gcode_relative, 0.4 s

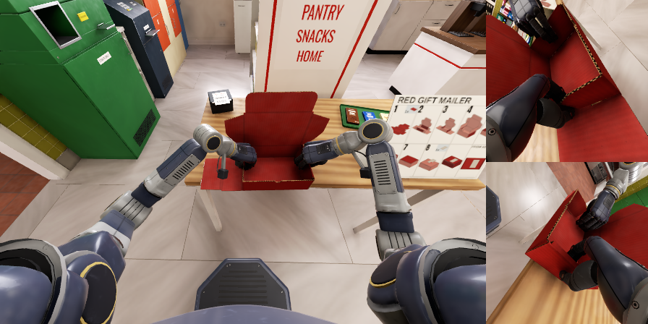R 472 -239 848, 26 3 -97, -2 100 3, 8, tips 16 38 123, 22 61 125, 6 61 123, -10 43 56, -22 41 51. L 491 -12 818, 21 2 -98, -16 99 -2, 0, tips 14 -37 124, 20 -50 124, 4 -51 125, -13 -51 121, -28 -51 109. Base. Head 0 52. Camera 105 -1 1345, 62 0 -79, 0 -100 0

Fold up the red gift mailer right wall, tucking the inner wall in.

T1 G91 G1 X0.0 Y-0.8 Z-3.0 A-6.4 B-0.5 C0.1 S0.0
T1 M100 (thumb) 0.4 1.4 -0.6
T1 M100 (middle) 0.1 0.8 1.3
